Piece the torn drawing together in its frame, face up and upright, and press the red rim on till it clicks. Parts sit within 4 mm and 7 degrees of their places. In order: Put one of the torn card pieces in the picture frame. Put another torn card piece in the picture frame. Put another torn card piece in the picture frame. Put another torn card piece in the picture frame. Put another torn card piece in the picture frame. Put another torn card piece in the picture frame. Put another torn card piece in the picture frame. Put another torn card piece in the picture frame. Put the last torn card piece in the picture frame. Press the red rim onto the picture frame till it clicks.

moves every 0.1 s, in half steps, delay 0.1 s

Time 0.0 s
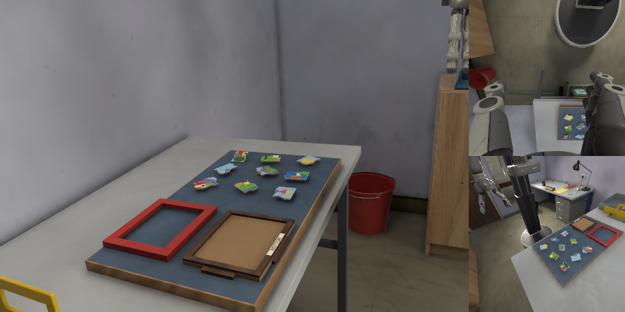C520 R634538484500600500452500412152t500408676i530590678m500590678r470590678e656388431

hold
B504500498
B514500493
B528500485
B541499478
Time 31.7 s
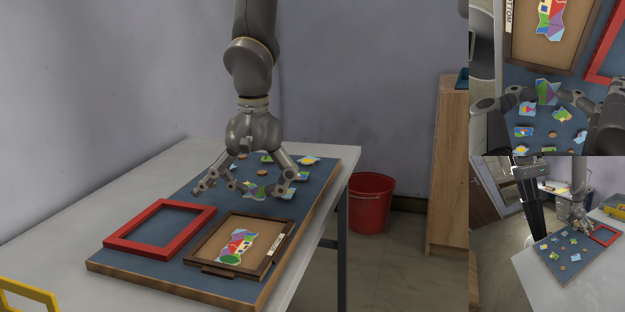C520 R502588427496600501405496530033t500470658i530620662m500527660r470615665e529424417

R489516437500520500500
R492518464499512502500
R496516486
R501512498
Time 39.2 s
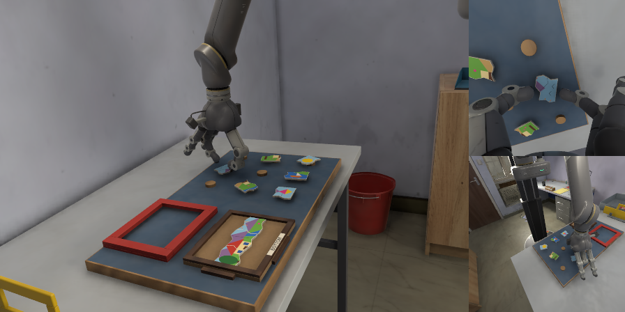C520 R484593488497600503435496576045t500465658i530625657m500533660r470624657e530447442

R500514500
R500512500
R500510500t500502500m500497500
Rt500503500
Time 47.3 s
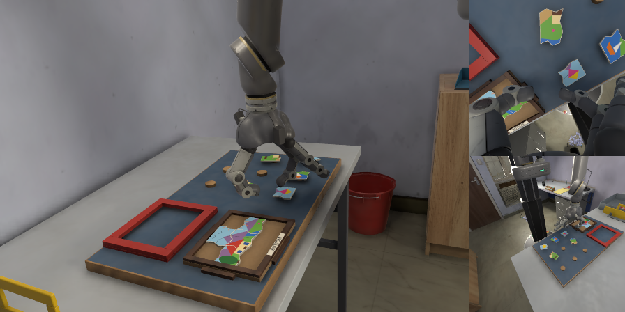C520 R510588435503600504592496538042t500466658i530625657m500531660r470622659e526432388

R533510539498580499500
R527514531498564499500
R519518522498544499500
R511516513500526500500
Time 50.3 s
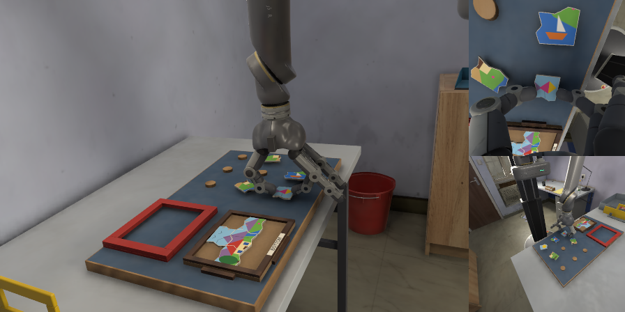C520 R519596445504600499594495468033t500470658i530620660m500527660r470621660e522443394

R500494500
R500488500i500499501r500497502
R500482500500498500500r500498501
R497474497500494500500
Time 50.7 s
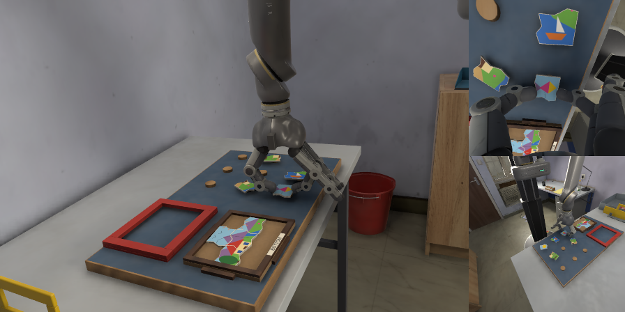C520 R519595445504600499595495468033t500471658i530615665m500527660r470618663e522442394

R491472489500482500500r500498502
R485474479500466500500
R476480468500444500500
R468488460500426500500r500500499
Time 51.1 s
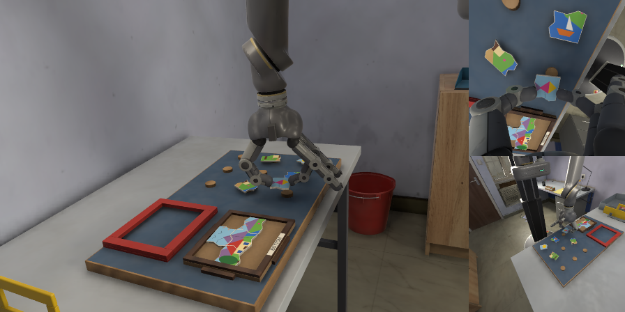C520 R516589441504600500599496487033t500471658i530619662m500527660r470616664e524436392

R463496454500416500500r500502498
R463498450500412500500r500501499
R461500449500410500500r500499501
R459500449500410500500
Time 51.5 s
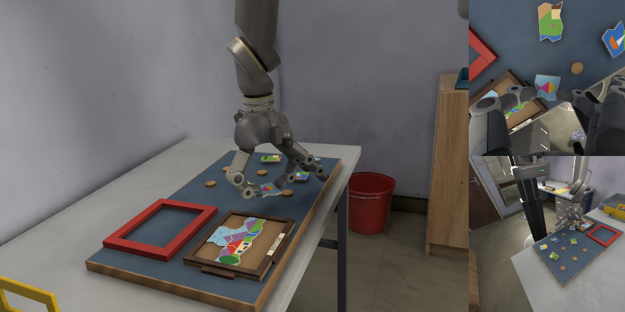C520 R508588431504600502586496550033t500471658i530619662m500527660r470617663e526432388

R461500449500410500500e504492485
R460500451500410500500
R461500449500410500500
R461500449500410500500
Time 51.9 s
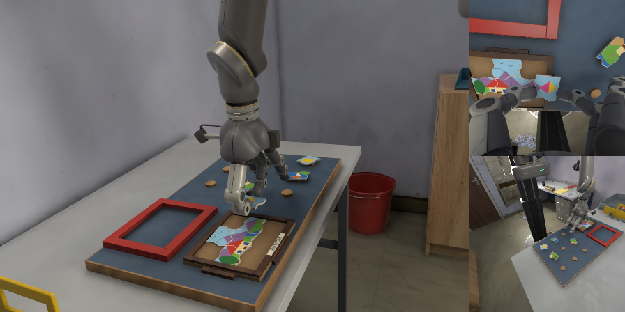C520 R499588420502600505533495594033t500471658i530619662m500527660r470615665e527430385

R461498449498410499500
R460498451498410501500
R462500452499410502500
R462500452500410500500
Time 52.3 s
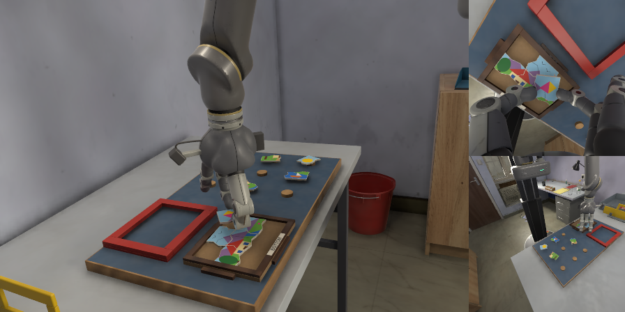C520 R490588409498600504464496593033t500471658i530619662m500527660r470615665e527429385

R464504452500414500500
R467508457500420500500
R473512465500436500500
R478516475500454500500
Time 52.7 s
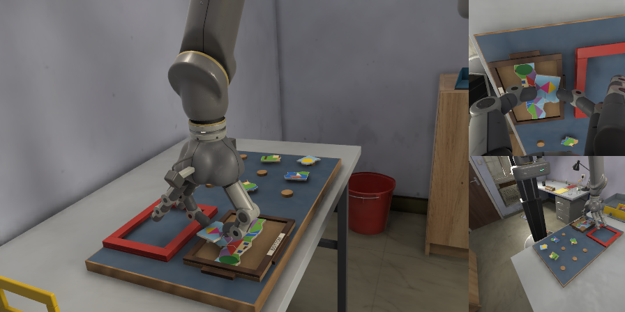C520 R482589398496600503415495553033t500471658i530619662m500527660r470615665e527431385

R489518487498474499500
R496516493498488499500
R498512499499496502500
R502508501
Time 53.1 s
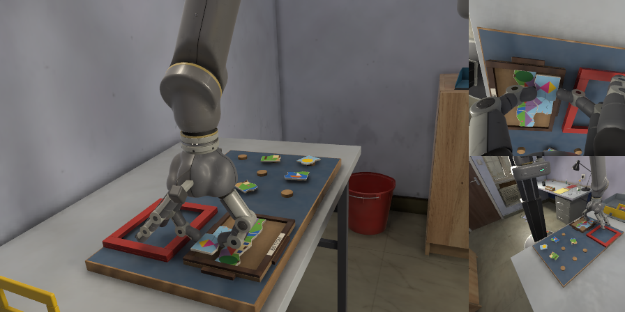C520 R480593395496600502407496537033t500471658i530619662m500527660r470615665e525435386

R502504501
hold
hold
hold
R501502498502498499500
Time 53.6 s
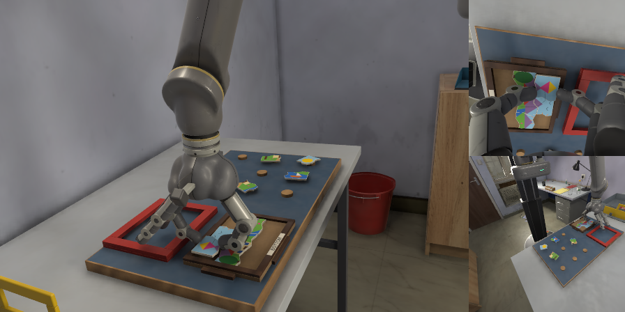C520 R480594396496600502407496537033t500471658i530619662m500527660r470615665e525435387

R501504498502496499500
R501506498
R500506500r500501499
Rt500501500
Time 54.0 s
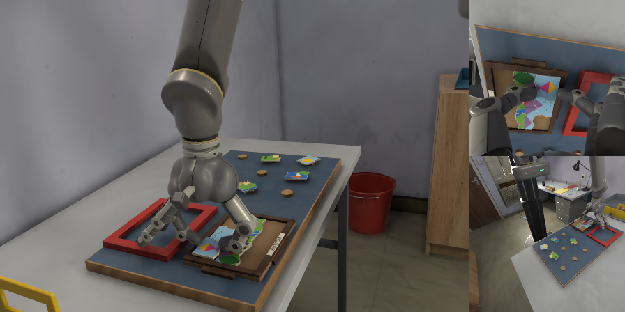C520 R480595395496600503407496535033t500471658i530619662m500527660r470615665e525436385

hold
hold
Rm500499500
Rt500500499m500500501
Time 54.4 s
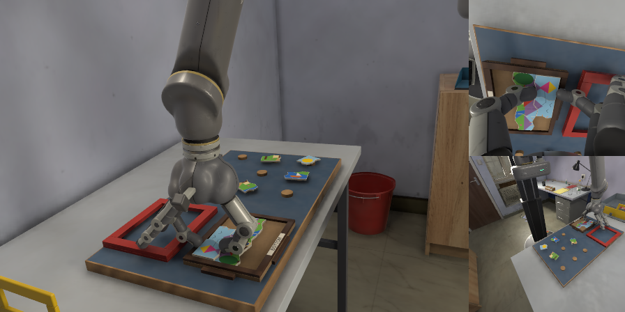C520 R480595395496600503407496535033t500470658i530619662m500527660r470616664e525437385

Rt500498500m500502500
Rt500497500m500503500
Ri500502499r500503498
Ri500503497m500502500r500505496
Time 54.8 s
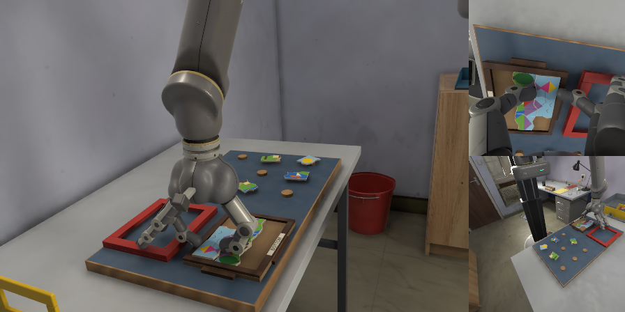C520 R480595395496600503407496535035t500469658i530619662m500528660r470616664e525437385

Ri500504496r500506495
Ri500505496r500505496
Rr500504497
Rr500502498
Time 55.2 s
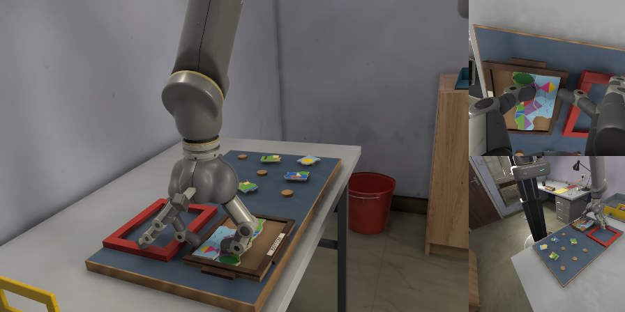C520 R480595395496600503407496535039t500468658i530619662m500530660r470622659e525437385

Ri500504496
Rr500501499
Rr500504496
Rt500502499i500502498m500498499r500503498
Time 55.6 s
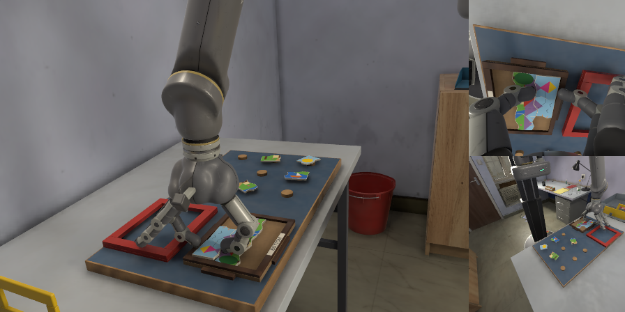C520 R480595395496600503407496535039t500468658i530621660m500530660r470622660e525437385

Ri500501499r500500499
Rt500501500i500504496m500499500r500502498
Rt500501500i500503497m500499500r500499501
Ri500502498r500497502
Ri500501499m500499500r500495504
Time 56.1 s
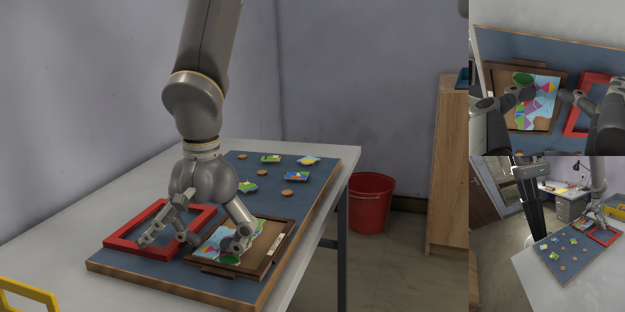C520 R480595395496600503407496535036t500469658i530620661m500528660r470624658e525437385

Ri500506495r500503498
Rt500501500i500505496m500499500r500502499
Ri500503497m500499500r500499501
Ri500503497r500501499
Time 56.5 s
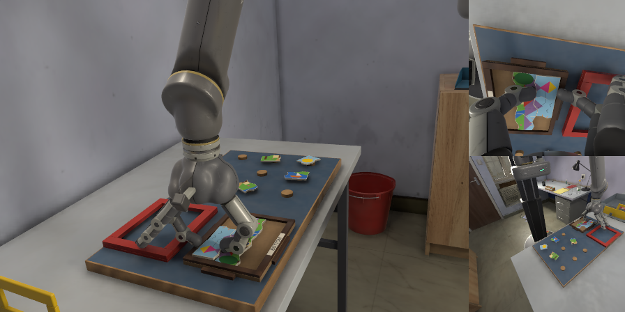C520 R480595395496600503407496535035t500469658i530622660m500528660r470623658e525437385

Rt500501500i500501499m500499500r500500499
Rt500503500i500503498r500504497
Rt500501500i500499500m500499500r500501500
Ri500498502r500498502
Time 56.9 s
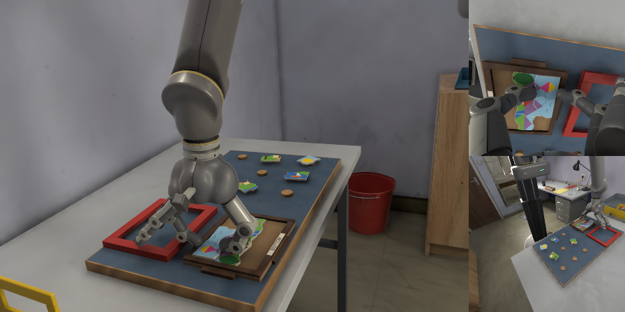C520 R480595395496600503407496535033t500470658i530624658m500527660r470623658e525437385

Ri500498502m500498500
hold
R499500502i500500499
Rt500501499i500499500
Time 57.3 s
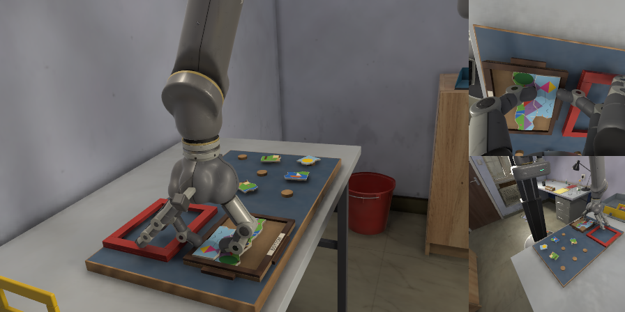C520 R480595395496600503407496535033t500470658i530621660m500527660r470618663e525437385

R499500504498500501500i500499501
R501500504495500503500i500497502
R501500504493500504500m500498499
Rt500501500
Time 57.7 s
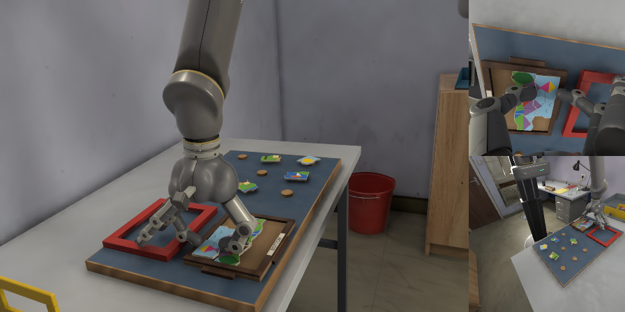C520 R480595396495600501407495535033t500470658i530620661m500527660r470617664e524436388

hold
hold
hold
hold
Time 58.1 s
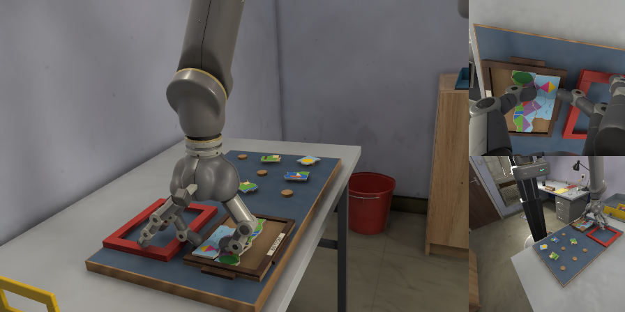C520 R480595396494600499407495535033t500470658i530617663m500526660r470617664e524436391

R502500501507500496500
R501500498515500492500
R498498493512500495500
R499498498
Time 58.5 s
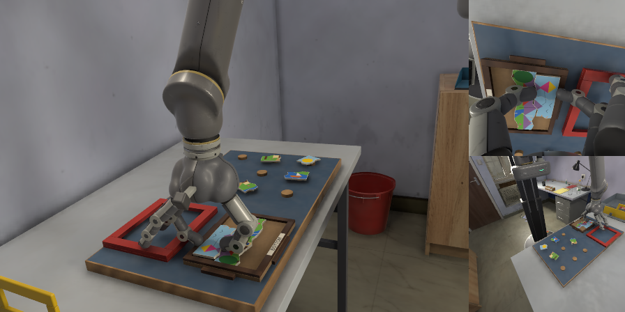C520 R480595396497600504407496535033t500470658i530617663m500526660r470617664e525437384

hold
hold
hold
hold
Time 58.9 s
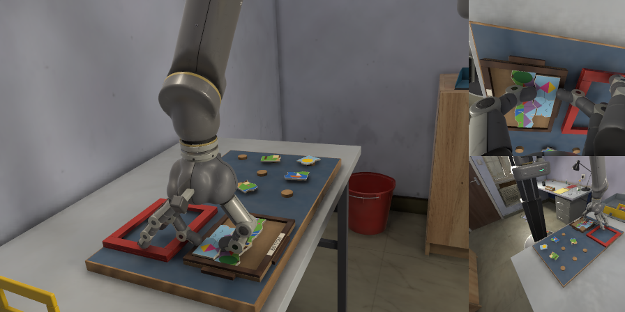C520 R480595396498600506407496535033t500470658i530617663m500526660r470617664e525438382

hold
hold
hold
hold
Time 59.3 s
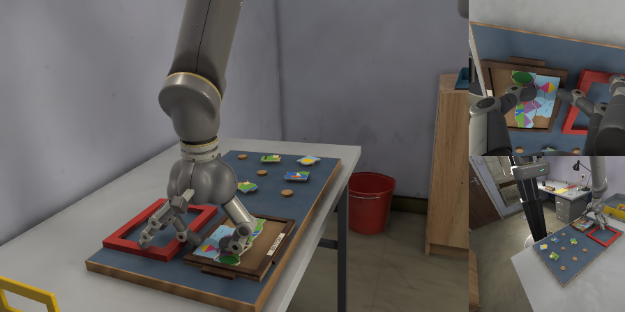C520 R480595396498600506407496535033t500470658i530617663m500526660r470617664e525438382

R500500500t500501500m500499500r500502499
Rt500501500m500499500r500501500
Rt500498500m500502500
R500500500t500497500m500503500
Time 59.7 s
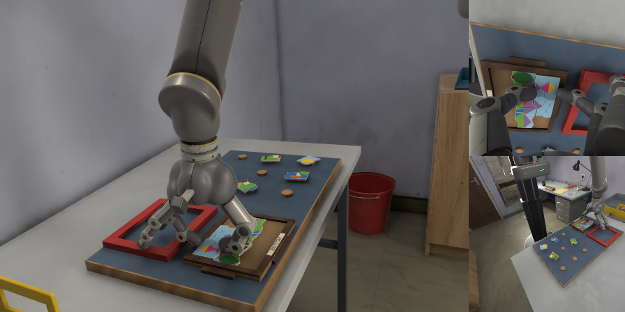C520 R480595396498600506406496535033t500470658i530617663m500527660r470618663e525438382

Ri500501499
Ri500504497m500502500r500504497
Ri500506496r500506495
Ri500505496m500501500r500506495
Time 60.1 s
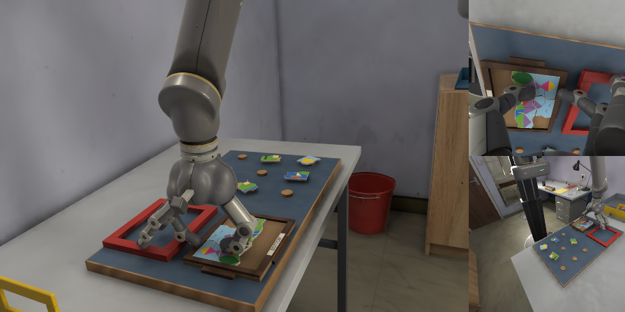C520 R480595396498600506406496535038t500468658i530619661m500529660r470619662e525438381

Ri500503497r500504496
Ri500502498
Rr500502498
hold
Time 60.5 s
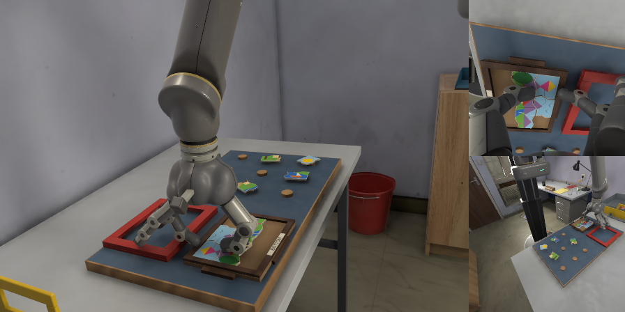C520 R480595396498600506407496535040t500467658i530625657m500530660r470621660e525438381

Rr500503497
R500498500r500505496
R500492500
R501486502r500504497
R503480503500498500500r500501499
R511476513500490500500t500497500m500503500
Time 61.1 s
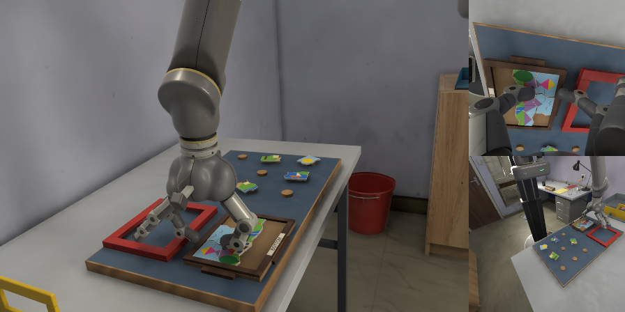C520 R480593396498600506406496535040t500467658i530624657m500530660r470626656e526436382

R521474529500480500500
R535480552498468499500
R550488571498456499500t500499500r500502498
R560494586498446499500
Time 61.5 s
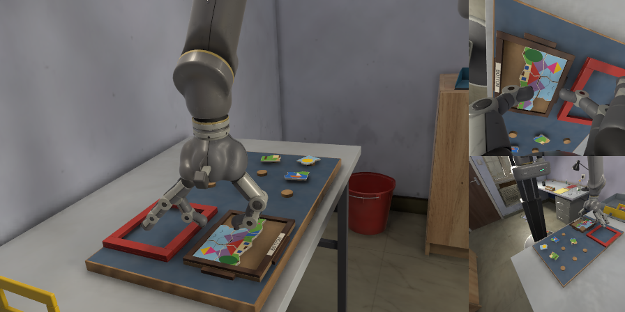C520 R486588404496600505401495516045t500465658i530625657m500533660r470623659e527429389

R567498592498442499500
R568500597498440499500r500503497
R568500597499438498500
R570498597499438498500
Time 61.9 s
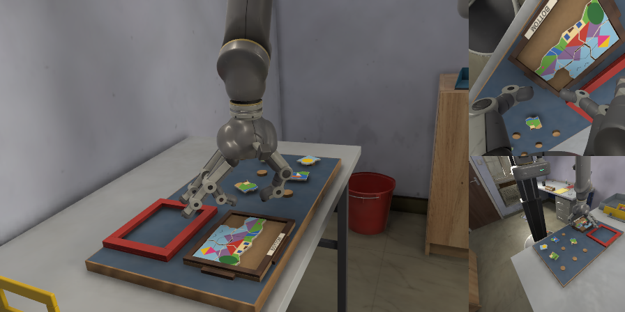C520 R500588425495600502404496471045t500465658i530624657m500533660r470622659e529424414

R570500597497440497500
R570500597497440497500
R567500599498440499500
R566502594498440499500
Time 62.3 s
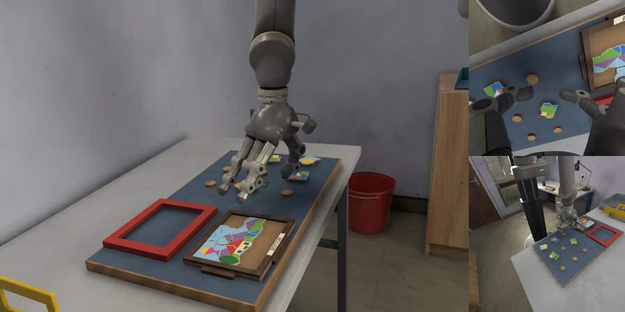C520 R516588446496600498429496430045t500465658i530624657m500533660r470622659e538422441

R564508589499444498500
R553514576501452498500
R540518557501464498500
R527516535501478498500
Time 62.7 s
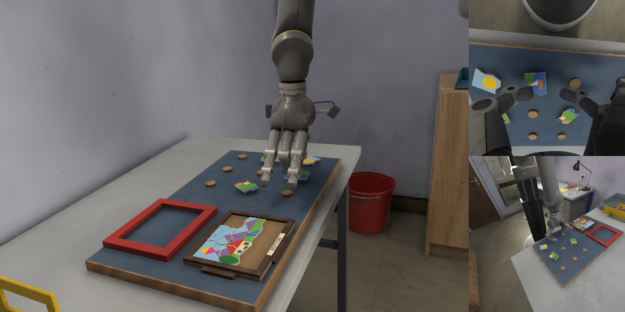C520 R528590464498600496462496408045t500465658i530624657m500533660r470622659e551424461

R513512518500490500500
R504508507500496500500
hold
hold
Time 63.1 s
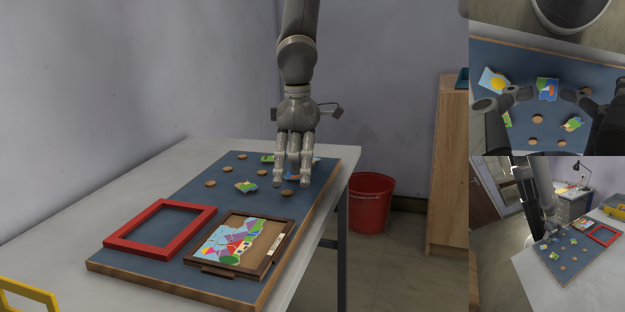C520 R531592468499600496470496405045t500465658i530624657m500533660r470622659e555427467

hold
R500502500
R500508500
R501512498
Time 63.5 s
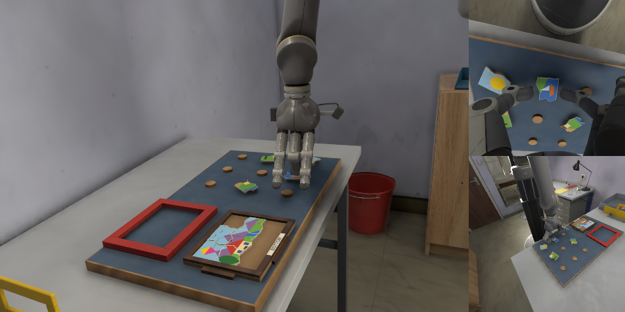C520 R531593468499600496469496405045t500465658i530624657m500533660r470622659e555427467

R501514498
R500514500
R500510500t500502500m500497500r500502498
R500504500t500499500i500499501m500497499
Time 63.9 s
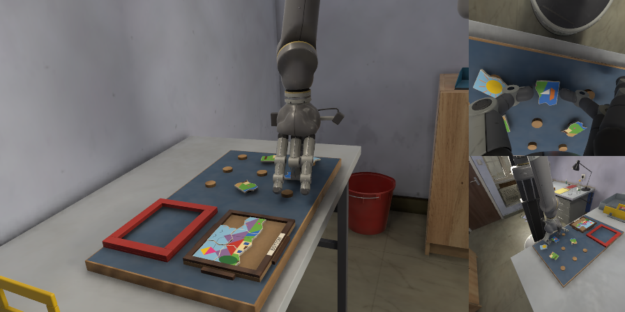C520 R531596468499600496469496405045t500465658i530624657m500533660r470622659e553430467

R500502500t500501499i500495504m500496499r500499500
Rt500502500i500501500m500499500r500504496
Rt500506500m500497500r500504496
Rt500503500i500501500m500498500r500505496
